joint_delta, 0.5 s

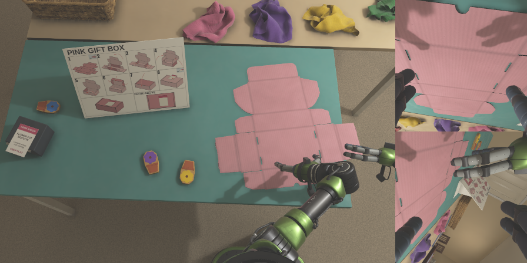R joints 24 4 72 44 -65 -130, 532 -197 158, 28 92 -26, -44 36 82, 100, tips 0 -59 146, 12 58 147, -12 58 147. L joints -47 14 64 -42 -98 -21, 493 -33 102, 49 4 -87, -16 99 -4, 117, tips 0 68 146, 12 -66 147, -12 -66 147. Torso joints 819. Base. Camera 131 296 1309, 36 2 -93, 4 -100 0

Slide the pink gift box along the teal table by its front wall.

R501501499500500499501t500500500i500500500m500500500 L499501498500500501499t500500500i500501500m500500500 B500500500
